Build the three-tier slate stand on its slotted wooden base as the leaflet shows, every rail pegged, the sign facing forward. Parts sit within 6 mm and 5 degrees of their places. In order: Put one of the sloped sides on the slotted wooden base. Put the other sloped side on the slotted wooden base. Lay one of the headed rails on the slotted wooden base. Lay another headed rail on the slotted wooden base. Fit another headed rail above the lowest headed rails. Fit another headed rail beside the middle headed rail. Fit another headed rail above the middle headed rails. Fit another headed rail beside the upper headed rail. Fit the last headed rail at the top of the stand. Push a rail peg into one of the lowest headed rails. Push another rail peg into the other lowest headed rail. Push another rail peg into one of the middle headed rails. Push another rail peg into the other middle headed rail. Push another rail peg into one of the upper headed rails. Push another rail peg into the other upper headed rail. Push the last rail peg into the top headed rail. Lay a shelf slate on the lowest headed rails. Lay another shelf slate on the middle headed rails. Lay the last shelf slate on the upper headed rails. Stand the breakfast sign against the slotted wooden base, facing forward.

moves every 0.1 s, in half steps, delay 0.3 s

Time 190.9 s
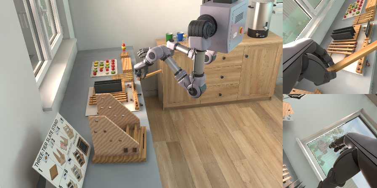C530 R494701726415551493459425448096t515488623i526605624m505606625r484606622l460602603e610690693 L490695639493600503580507440008t515463624i522440625m505441625r488457555l472460551e571696590

B447557473
B447558473
B448557473
B448556473
B447557473
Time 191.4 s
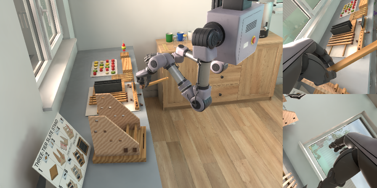C530 R507701697414551501454425453096t515488623i526605624m505606625r484606622l460602603e619690652 L495695611493600504573507432008t515463624i522440625m505441625r488457555l472459551e570696554

B448557474
B449556474
B451554474
B452552475
B452551476
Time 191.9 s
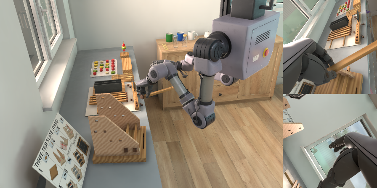C530 R517701662415551511449425458096t515488623i526605624m505606625r484606622l460602603e624690610 L496695578494600504565507425008t515463624i522440625m505441625r488457555l472460551e565696517

B454549477
B454549476
B456547477
B458545479
B460543480
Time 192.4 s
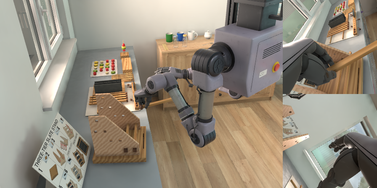C530 R523701636416551518446425462096t515488623i526605624m505606625r484606622l460602603e624690572 L494695554494600505559507420008t515463624i522440625m505441625r488457555l472459551e557696484

B463540481
B465538482
B467536483
B470532484
B471530485
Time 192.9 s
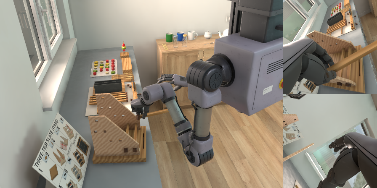C530 R526701610418551524443425467096t515488623i526605624m505606625r484606622l460602603e622690538 L491695531494600505552507415008t515463624i522440625m505441625r488457555l472459551e548696457

B474527487
B477524489
B481521490
B483518491
B485515493
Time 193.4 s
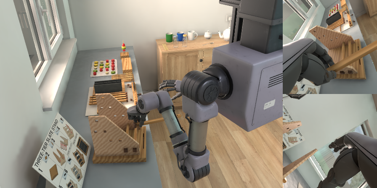C530 R527701591419551529441425470096t515488623i526605624m505606625r484606622l460602603e619690514 L487695514495600505547507412008t515463624i522440625m505441625r488457555l472459551e540696437

B488512495
B492509496
L499498502 B495506497
hold
hold
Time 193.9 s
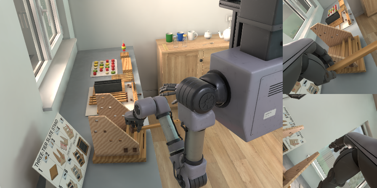C530 R527701579420551532440425473096t515488623i526605624m505606625r484606622l460602603e617690502 L485695503495600506544507410008t515463624i522440625m505441625r488457555l472459551e536696427

hold
hold
hold
L489512483501490498500
L479526466503480497500
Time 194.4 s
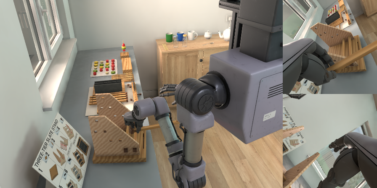C530 R527701578421551533440425473096t515488623i526605624m505606625r484606622l460602603e616690500 L484695503495600506544507410008t515463624i522440625m505441625r488457555l472459551e535696425

L471540446504472495500
L471546435506466496500
L471548429506464496500
L475548426506464496500
L477548427507464494500
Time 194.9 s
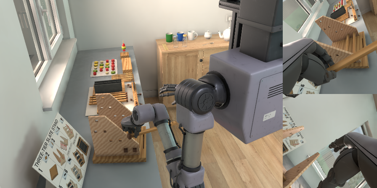C530 R527701578421551532440425473096t515488623i526605624m505606625r484606622l460602603e616690500 L480700496496600507554508417008t515463624i522440625m505441625r488457555l472459551e530694412

L477548427507462494500t505468484
L474546428506464496500
L471546431506464496500
L465548435505464493500
L458548443505462493500
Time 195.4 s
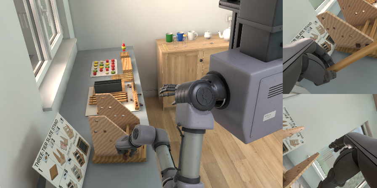C530 R527701578421551532440425473096t515488623i526605624m505606625r484606622l460602603e616690500 L474711479498599511577509436008t515463624i522440625m505441625r488457555l472459551e523682382

L447546454506462496500
L438546461506464496500
L427546472506464496500
L421542483504466495500
L432534493503472497500
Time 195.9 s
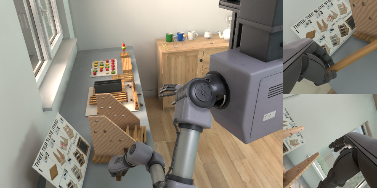C530 R527701578421551532440425473096t515488623i526605624m505606625r484606622l460602603e616690500 L464725461498599515595506469008t515463624i522440625m505441625r488457555l472459551e512668368

L451522500503482499500
L472512500
L492504499500496500500
hold
L502500501
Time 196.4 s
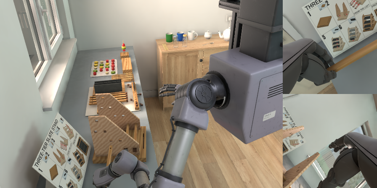C530 R527701578421551533440425473096t515488623i526605624m505606625r484606622l460602603e616690500 L446735457498598519600503495008t515463624i522440625m505441625r488457555l472459551e503668373

hold
hold
L502500511500502500500
L502498522502504501500
L501498530502504501500
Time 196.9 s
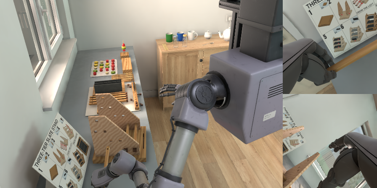C530 R527701578421551533440425473096t515488623i526605624m505606625r484606622l460602603e616690500 L445735457497598519600503497008t515463624i522440625m505441625r488457555l472459551e503669374

L501498530
L502500529500502500500
L501500526500504500500
L501498515
hold
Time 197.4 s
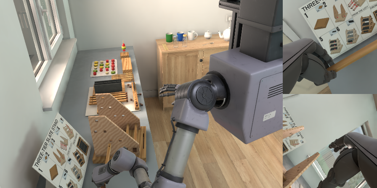C530 R527701578421551533440425473096t515488623i526605624m505606625r484606622l460602603e616690500 L445735462497598519600504494008t515463624i522440625m505441625r488457555l472459551e506674379

hold
L500500500
L499500502
L499500508
L501500515
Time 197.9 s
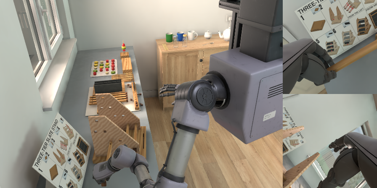C530 R527701578421551533440425473096t515488623i526605624m505606625r484606622l460602603e616690500 L445735466498598519600504493008t515463624i522440625m505441625r488457555l472459551e507677382

L499500519
L500500517
L500500511
hold
hold
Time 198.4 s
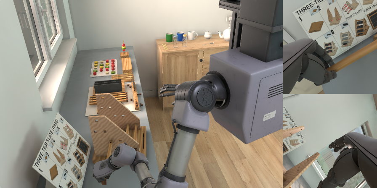C530 R527701578421551533440425473096t515488623i526605624m505606625r484606622l460602603e616690500 L445735469498598519600504493008t515463624i522440625m505441625r488457555l472459551e508679385

hold
L500500523
L501500554t504468484i498520491m500516492
L502500580502498501500
L501498592
L501498599
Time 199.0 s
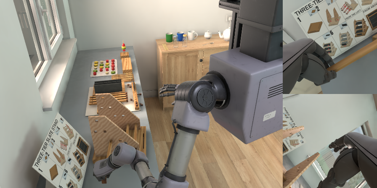C530 R527701578421551532440425473096t515488623i526605624m505606625r484606622l460602603e616690500 L445735472498598519600504493008t515463624i522440625m505441625r488457555l472459551e510682388

L500498601
L502500601
L503500600
L501500599501500498500
L501498597
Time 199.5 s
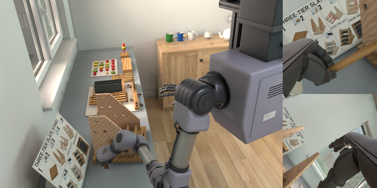C530 R527701578421551533440425473096t515488623i526605624m505606625r484606622l460602603e616690500 L445735496497598520600504494008t515463624i522440625m505441625r488457555l472459551e517693416

L502498580
L503498559
L499500530
hold
L500500500
